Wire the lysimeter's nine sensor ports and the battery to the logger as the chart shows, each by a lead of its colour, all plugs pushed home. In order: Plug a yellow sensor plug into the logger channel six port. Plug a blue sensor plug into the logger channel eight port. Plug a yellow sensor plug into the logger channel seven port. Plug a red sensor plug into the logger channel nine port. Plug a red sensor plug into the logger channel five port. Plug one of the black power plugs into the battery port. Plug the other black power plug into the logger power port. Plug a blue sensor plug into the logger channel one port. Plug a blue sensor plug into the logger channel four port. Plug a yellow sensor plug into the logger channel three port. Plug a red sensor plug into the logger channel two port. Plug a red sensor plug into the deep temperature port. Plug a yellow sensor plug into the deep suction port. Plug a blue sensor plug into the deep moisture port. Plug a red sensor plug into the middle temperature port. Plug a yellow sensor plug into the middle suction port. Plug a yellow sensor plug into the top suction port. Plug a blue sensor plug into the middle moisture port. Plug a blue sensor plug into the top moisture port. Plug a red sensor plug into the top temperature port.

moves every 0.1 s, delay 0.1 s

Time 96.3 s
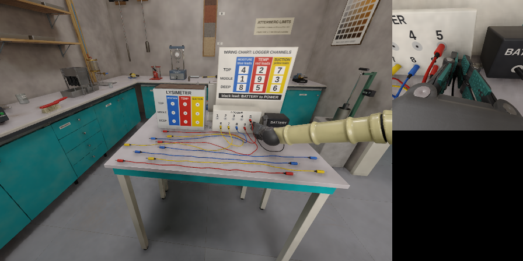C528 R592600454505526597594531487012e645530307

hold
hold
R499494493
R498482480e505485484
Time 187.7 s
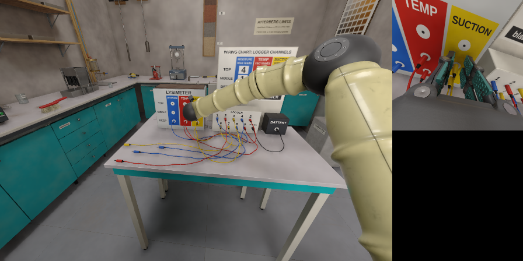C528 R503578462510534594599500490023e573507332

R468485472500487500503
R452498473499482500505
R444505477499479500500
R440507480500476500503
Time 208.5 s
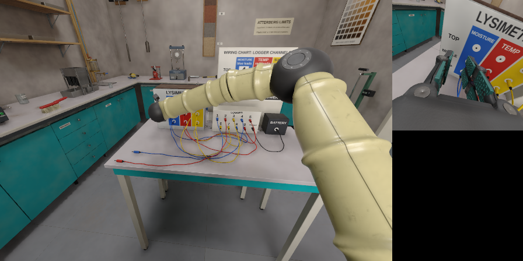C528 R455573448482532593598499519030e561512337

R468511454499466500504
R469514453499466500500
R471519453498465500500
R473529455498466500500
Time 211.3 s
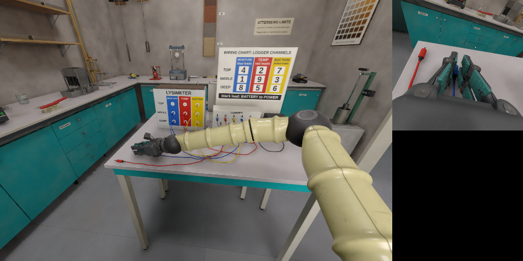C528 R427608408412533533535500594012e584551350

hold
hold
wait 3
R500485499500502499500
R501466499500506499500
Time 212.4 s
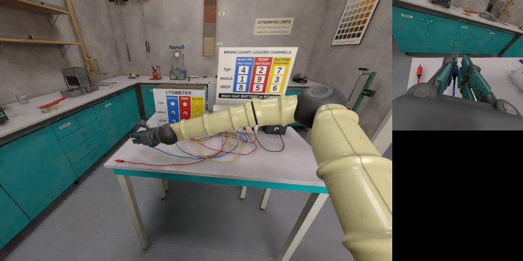C528 R429588409421534552555500584012e581529343

R526463533500536499500
R528468536500536499500
R529470537500536499500
R531471537500536499500
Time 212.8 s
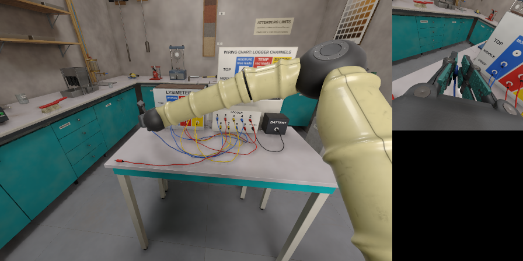C528 R439571422457534583589501546012e568507333

R534476541500536499500
R535483544500533499500
R532496541500525499500
R527507534501515500500
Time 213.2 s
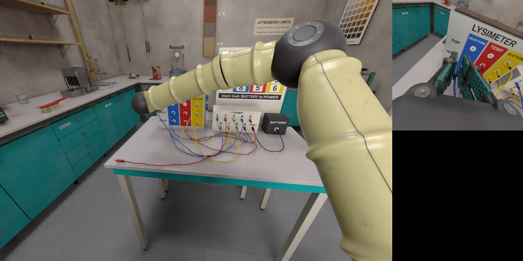C528 R454561440502536593600500498012e551503330

R517511524501507500500
R507509515
R501505506
R500501502
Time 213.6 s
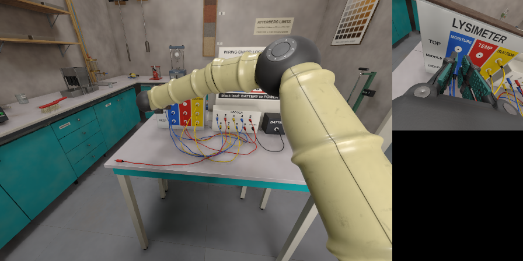C528 R461564451515536592599500484012e547508333

hold
R500500500
hold
hold
R502499510
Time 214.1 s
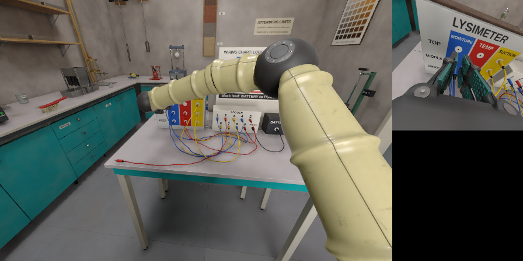C528 R462565451515535592599500484012e547508334

R503499521
R504500526e494509506
R504500524
R503498518
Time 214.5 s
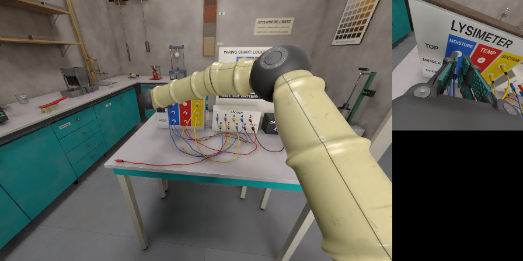C528 R463565459516536592599500483012e546512335

R502499513
R501500509
R500500506
R500500505
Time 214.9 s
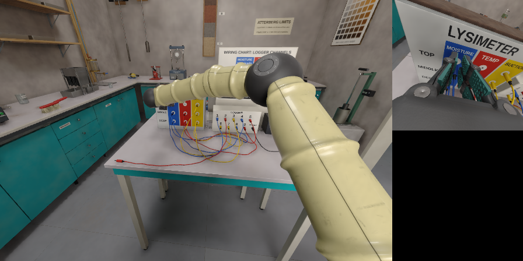C528 R464565465515536592599500484012e544515338

R501500505
R500499503501499500500
hold
hold
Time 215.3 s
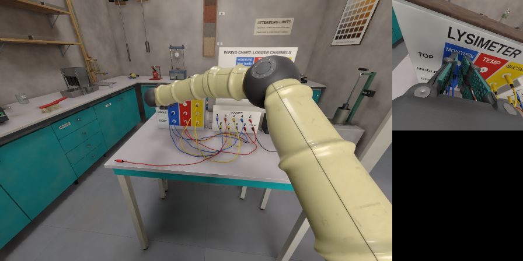C528 R464565467515535592599500484012e544516338

R500499501
hold
R501500505
R502500510501499500500
R503500512503499500500
R504500512506500499500
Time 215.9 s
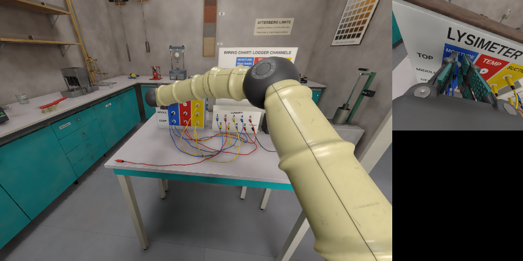C528 R464565469514535592599500485012e544517339

R504500511508500499500
R503500507508501499500
hold
hold
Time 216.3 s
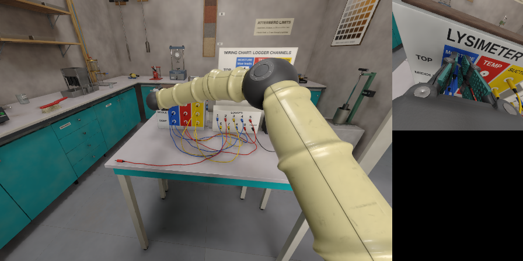C528 R465565470514528595599500485012e543517339

R501499503
R499499499501501500500
R499499498
R499498498
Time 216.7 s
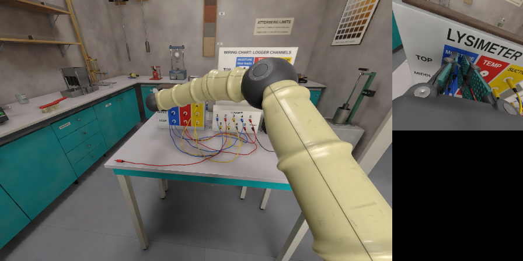C528 R464565469515527595599500484012e543517338

hold
hold
R500499499
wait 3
R500499500
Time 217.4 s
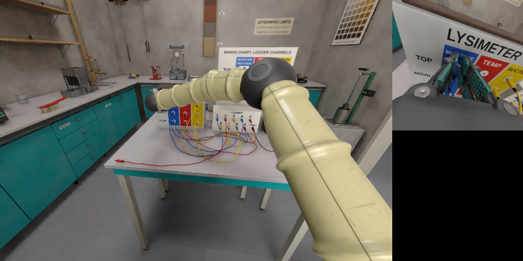C528 R464565469515527595599500484012e543517339

hold
hold
hold
R500500499500500500511
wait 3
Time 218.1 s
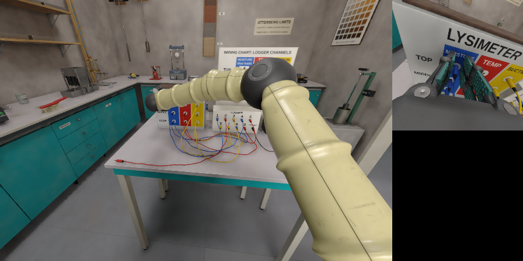C528 R464565469515527595599500484023e543517339

R499496497
R498484487500499500500
R494475473500495500500
R484485458499487500503
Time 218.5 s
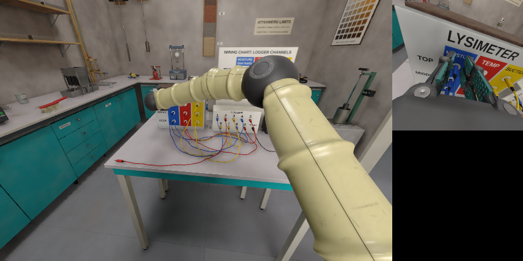C528 R464563466515527595599500485023e544515337

R473504450498480499506
R466518448498475499500
R463523448498472499504
R463524447497469499500
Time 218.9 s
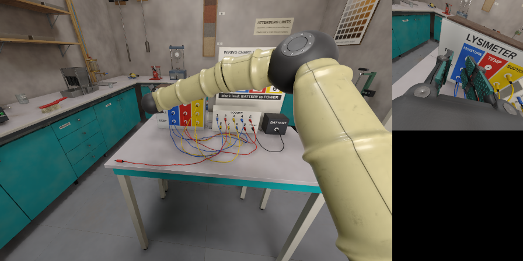C528 R454562447490528596599499511029e555505332

R463524447497468499503e534510505
R462525446497467500500e532517509
R462526445497466500503e529524513
R463526445498467499500
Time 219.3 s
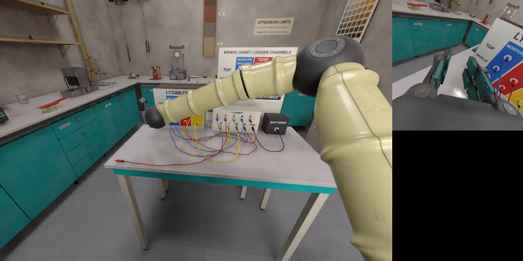C528 R437571424449531581584498554036e569509334

R465528447498468499500
R467533449498470500500
R472538453498474500500
R479539462498481500500
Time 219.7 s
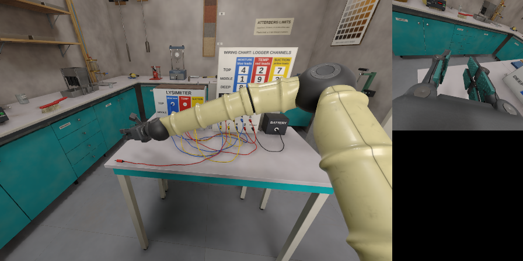C528 R422583401420533550552499585039e576522341

R484534471499487500500
R489525486499493500500
R493515497
R496506501
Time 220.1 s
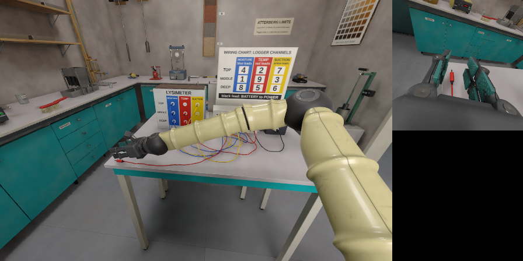C528 R415597389412534533535500594039e576537347

hold
hold
R500502500500500500487
R499511500500501500500
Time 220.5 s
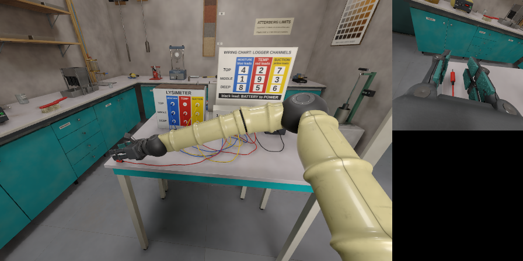C528 R414599389412534532534500594039e575538348

R498519501500502500500
R498521501500502500500
R499517500
R500511499500501500500
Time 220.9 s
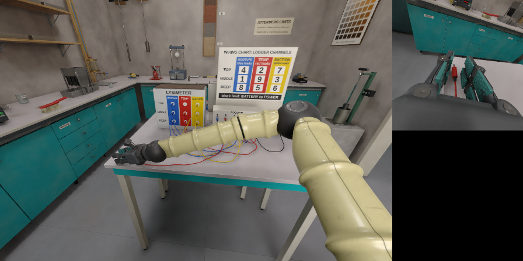C528 R414606390412534534536500593026e575545350

R500506499
hold
hold
R500503500500500500490
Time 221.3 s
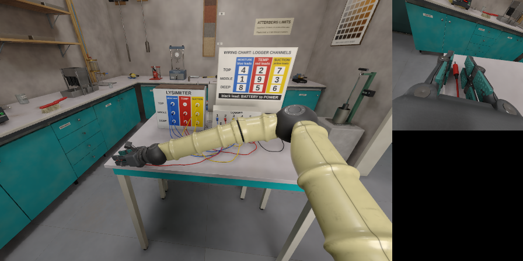C528 R414608390413534535537500593026e575548351

R500503500500500500490
R500503500500500499490
R500503501500500499492
R500503501500500499492
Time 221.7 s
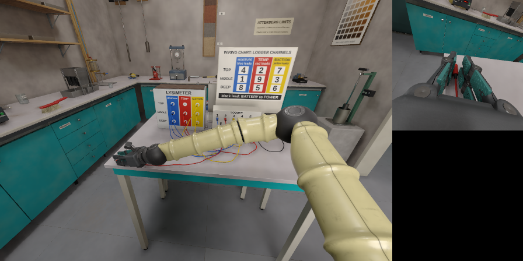C528 R414608389412534534537500593013e575549351

R500502501499500500494
R500502501499500500494
R500502501500500499494
hold
